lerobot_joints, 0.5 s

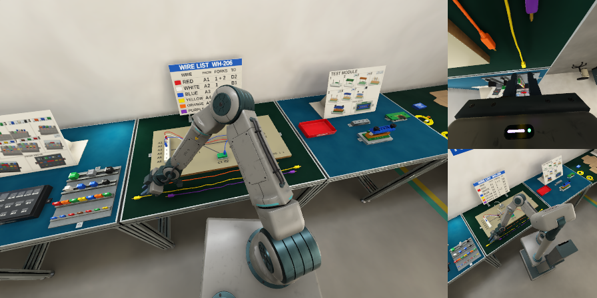R joints -20 57 41 115 138 13 -19, 300 521 912, -14 73 -67, -98 -18 0, 22. Torso joints 599. Base. Camera -1 152 1604, 62 2 -78, 3 -100 0
{"j1.pos": -20.3, "j2.pos": 56.5, "j3.pos": 40.7, "j4.pos": 114.9, "j5.pos": 137.8, "j6.pos": 12.5, "j7.pos": -19.0, "grip.pos": 20, "t1.pos": 598.6, "forward.pos": 0.0, "left.pos": 0.0, "turn_left.pos": 0.0}

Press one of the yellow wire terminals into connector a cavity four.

{"j1.pos": -24.3, "j2.pos": 62.4, "j3.pos": 40.2, "j4.pos": 108.2, "j5.pos": 135.3, "j6.pos": 10.7, "j7.pos": -19.2, "grip.pos": 20, "t1.pos": 598.7, "forward.pos": 0.0, "left.pos": 0.0, "turn_left.pos": 0.0}
